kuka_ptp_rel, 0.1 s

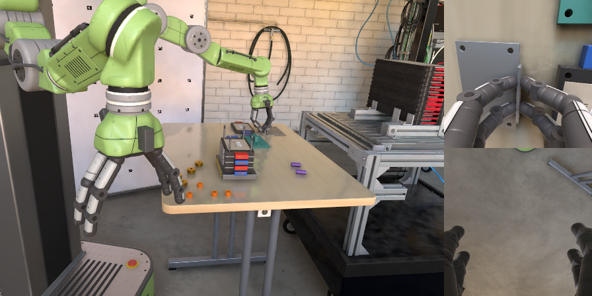R joints 34 -21 75 56 124 143 38, 410 -422 840, 0 0 -100, 61 79 0, 126, tips 18 -74 147, 18 74 147, -18 74 147, -18 -74 147. L joints 36 42 17 18 27 -84 7, 571 543 717, 13 4 -99, -93 -34 -13, 1, tips 18 9 146, 18 -8 147, -18 -8 147, -18 9 147. Torso joints 659. Base. Camera 606 -847 1099, -14 93 -33, 98 17 5

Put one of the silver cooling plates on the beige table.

R: PTP_REL {A1 0.05, A2 -0.03, A3 0.01, A4 0.03, A5 0.02, A6 0.00, A7 -0.04}
L: PTP_REL {A1 0.00, A2 -1.10, A3 1.71, A4 0.35, A5 0.44, A6 -1.19, A7 0.49}
L: GRIP(2.6)
L: SET_thumb({thumb_x 0.0, thumb_y 1.9, thumb_z -0.6})
L: SET_index({index_x 0.0, index_y -2.5, index_z -0.4})
L: SET_middle({middle_x 0.0, middle_y -1.6, middle_z -0.3})
L: SET_ring({ring_x 0.0, ring_y 1.6, ring_z -0.3})
